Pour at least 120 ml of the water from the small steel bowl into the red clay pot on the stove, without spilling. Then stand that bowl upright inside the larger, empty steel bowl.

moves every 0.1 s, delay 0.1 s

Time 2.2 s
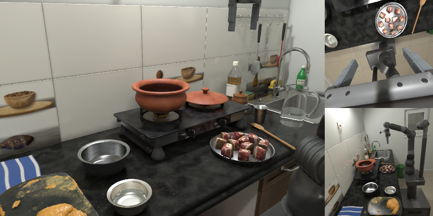C520 R566512476500600502578498563110e641496423

hold
R498502498
R495505495
R490511489500501501500
R484518482499502502500
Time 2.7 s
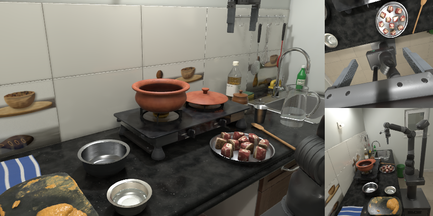C520 R566513476500600502578498563110e641496423

R479525476498504504500
R474530471498506505489
R471533468497507507500
R469534468497507508484
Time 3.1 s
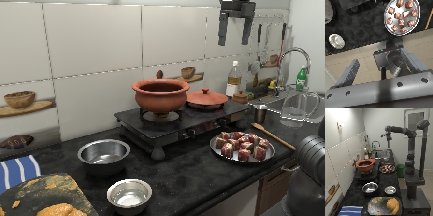C520 R556525464495600500582504557099e644496422

R470534468497507508500
R470535468497508508482
R470535468497508508500
R470535469497508508483
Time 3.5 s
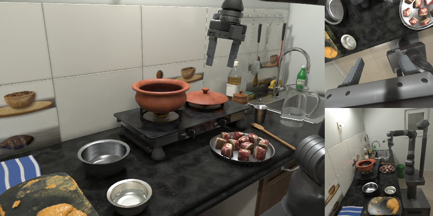C520 R543540451484599497587516547073e647497421

R470535469497508508500
R470536470497508508483
R470536470496507508500
R470537471496507508489
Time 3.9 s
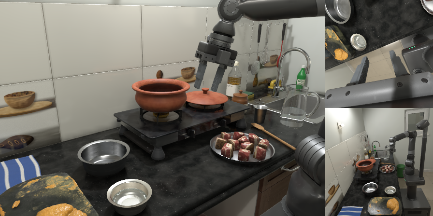C520 R531555438473596496589527536047e645497419

R470537471497508508500
R470538472497508508500
R471539473497508508500
R471539474497508508500
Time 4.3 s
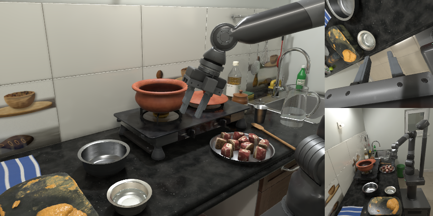C520 R520569427464593495589536526040e639495418

R471540474497508509500
R472541476497507509500
R473543478497507508500
R474544481497508507500
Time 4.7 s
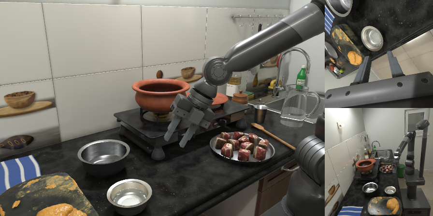C520 R507589415452587496586549513040e628493416

R477542485498506506500
R481538489498504505500
R487529493499502503500
R492520497500501502500
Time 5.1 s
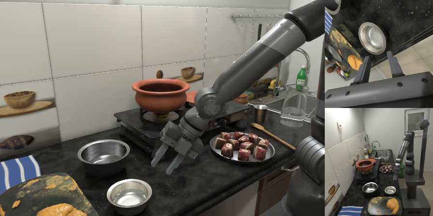C520 R498606409445584497583555504040e610492414

R496511499
hold
hold
hold
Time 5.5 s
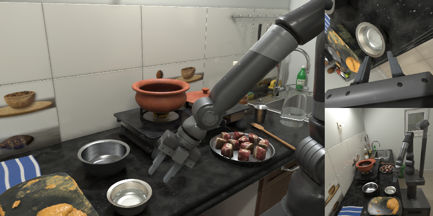C520 R497610409444583498583556504040e604493414

R500500501
R499503501
R497507502
R495513503500501498500
R493518504500501497500
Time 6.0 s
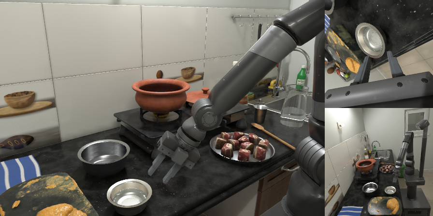C520 R497611409444583498583556504040e602493414

R490524504500501497500
R488527504500501496500
R488526502500501496500
R489522501
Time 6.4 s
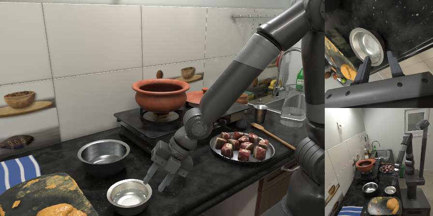C520 R493621411448585499585552503040e590496414

R491519501500500499500
R492516501
R493511500
R495507499
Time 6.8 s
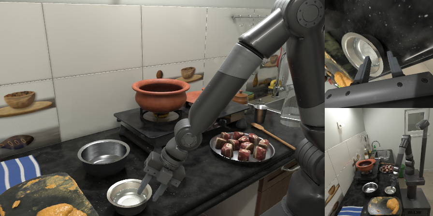C520 R488629411450587499587550502040e580499414

R498504500
hold
hold
R500500500500500500460
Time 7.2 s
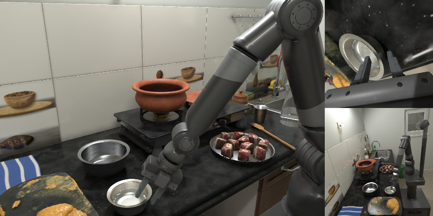C520 R487631411450587499587550502040e577500414

hold
hold
hold
hold
hold
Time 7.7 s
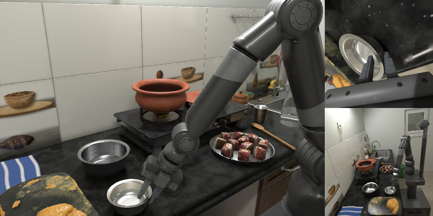C520 R487631411450587499587550502025e577500414

hold
hold
hold
hold
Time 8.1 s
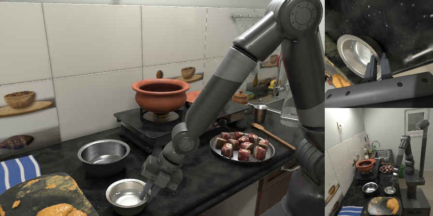C520 R487631411450587499587550502011e577500414

hold
hold
hold
hold
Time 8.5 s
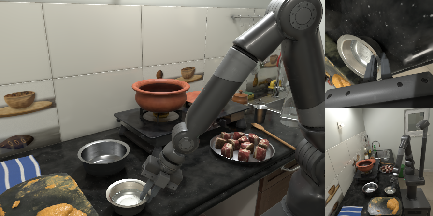C520 R487631411450587499587550502011e577500414

hold
hold
hold
hold
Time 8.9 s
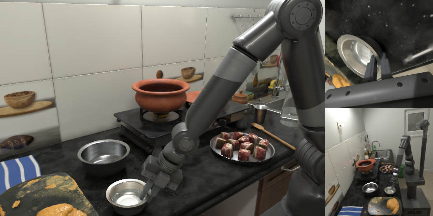C520 R487631411450587499587550502011e577500414

hold
hold
hold
R500499500
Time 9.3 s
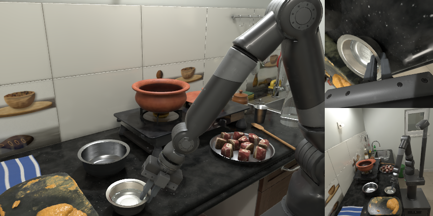C520 R487631411450587499587550502011e577500414

hold
hold
hold
R500496500
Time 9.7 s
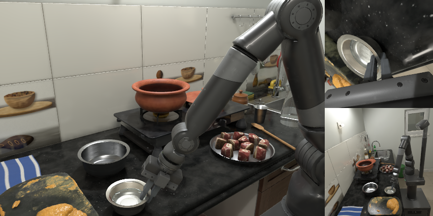C520 R487631411451587499587549502011e577500414

R500491500
R500484500499500500500
R501478501499500498500
R501469503e523492498
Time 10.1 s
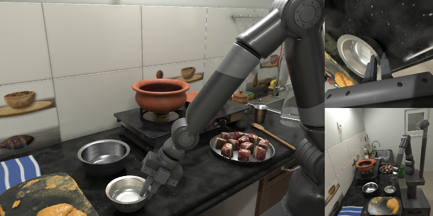C520 R487628411451587498587549502011e580499414

R502463504500500498500
R503458507499501499500
R503454512500502500500
R505450517500504500500
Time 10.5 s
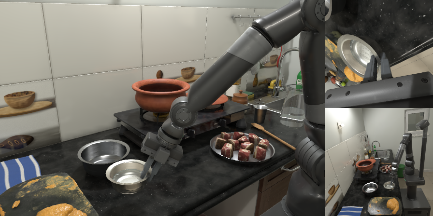C520 R488614413454589498589546501011e591495414

R506448521500505501500
R508450527500506501500
R509452530500507501500
R510455535500509500500
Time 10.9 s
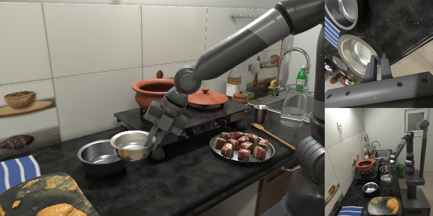C520 R491593422454589501589546495011e606493415

R511458538500510500500
R512463542500510501500
R512466544501510501500
R513469548501511501500
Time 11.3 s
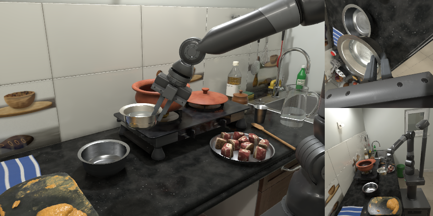C520 R495576437455589506587546483011e615492415

R513472549500511501500
R513476550500510500500
R513479551501510500500
R514481553501510501500
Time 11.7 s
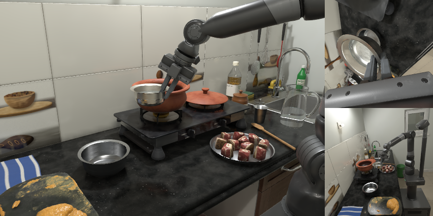C520 R500564458456589513584546470011e619492416

R514484554500511501500
R514487554500511500500
R513489554501510500500
R514491554501510501500
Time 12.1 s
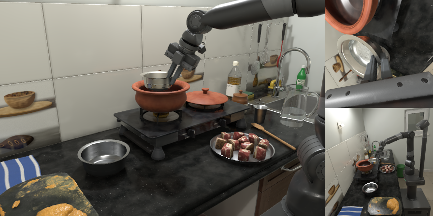C520 R507557483460589521578545456011e616492417

R513493555501510501500
R514496555501510501500
R513499555500509500500
R514501554500507500500
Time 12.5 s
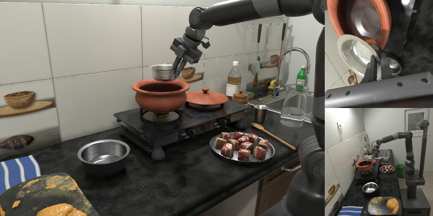C520 R512555503462589526571546447011e608493421

R513503552501505500500
R512504546501503501500
R510505540501502501500
R508505532
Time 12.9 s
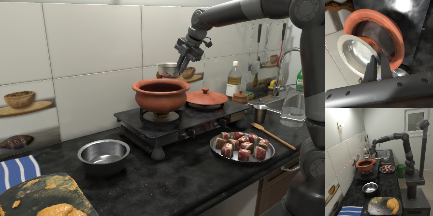C520 R518557527465589528567545441011e599495428

R506505525501501500500
R505503516
R503501510e494502502
hold
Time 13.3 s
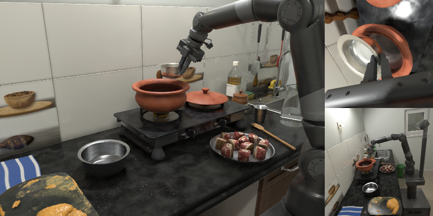C520 R520559536465589529566546440011e593497434

hold
R501499500
hold
R500499500501500501500
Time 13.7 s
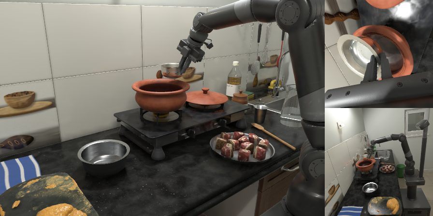C520 R520560537465589529566546441011e592497434

R500498501502500500500
R500496503504500498500
R500495508506501496500
R501494512508501494500
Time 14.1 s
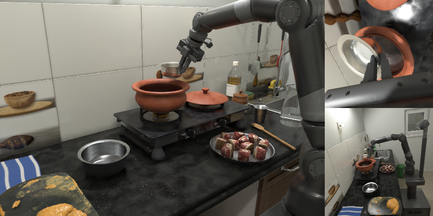C520 R520559538467589533567546442011e592497434

R500495513510501493500
R500495511510501493500
R500496507510501493500
R501496504510500493500
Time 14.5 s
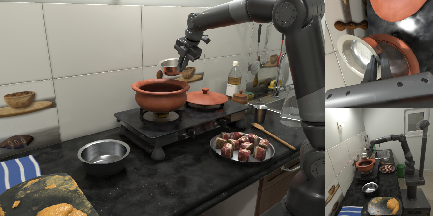C520 R521557543477587544571546447011e589498433

R501497501509500493500
R501497500509500493500
R500497500509500493500
R500498500509500493500
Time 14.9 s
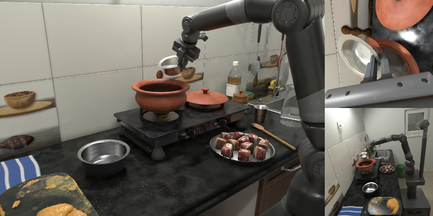C520 R521557544486582556576545453011e588497431

R500499500508500493500
R500498500508500493500
R500498500509500493500
R499498499509500493500
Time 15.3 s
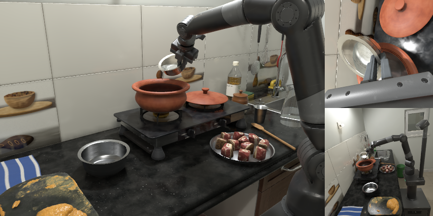C520 R521556544495576565581541458011e587497428

R499498499509500493500
R499498499509500493500
R499498499509500493500e491502492
R499497498508500493500
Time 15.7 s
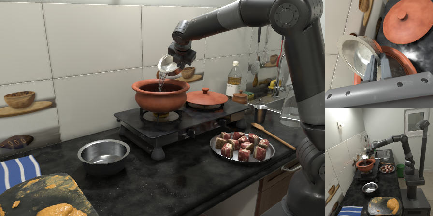C520 R521556544502568573585538463011e585498426

R498497498509500493500
R499497498509500493500
R498497497509500493500
R498496497510501492500
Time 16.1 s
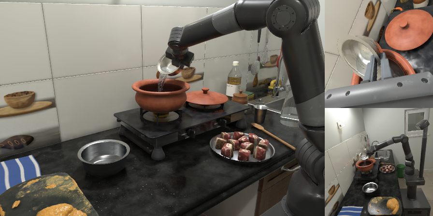C520 R520555543509557582589532468011e581499423

R497496497511501491500
R497496497512500490500
R496495496513500489500
R495494495514500488500
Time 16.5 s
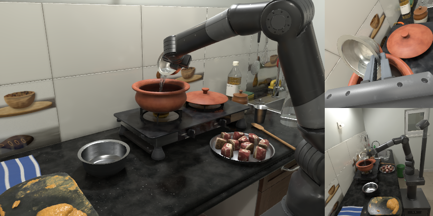C520 R519554542516541590593525472011e576500419

R495493494514500488500e480509486
R495492494514500489500
R495492494513500490500
R496493495511500491500
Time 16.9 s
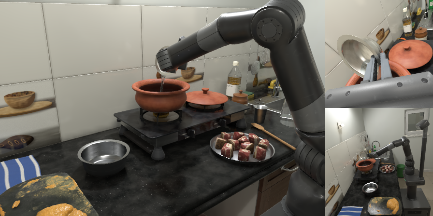C520 R517551539521520596596514476011e569504414

R497495496508500493500
R498497498505501495500
hold
hold
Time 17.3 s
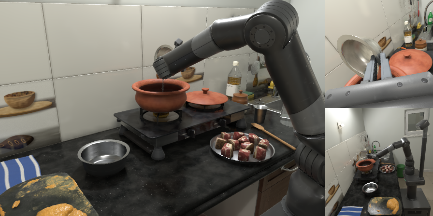C520 R516549538523508597597507476011e564506411

hold
hold
hold
hold
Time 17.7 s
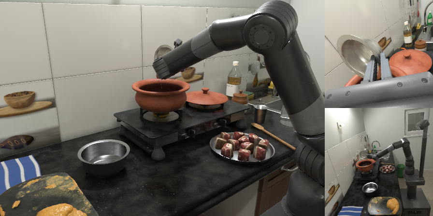C520 R516549538523508597597507476010e564506411

hold
R500500499499500501500
R500500499497500503500
R500501499493500505500
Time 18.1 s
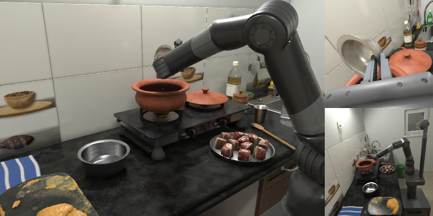C520 R516549538523509597597507476010e564506411

R499501499489501508500
R497500495486501510500
R493500491485501511500
R489499485485501511500
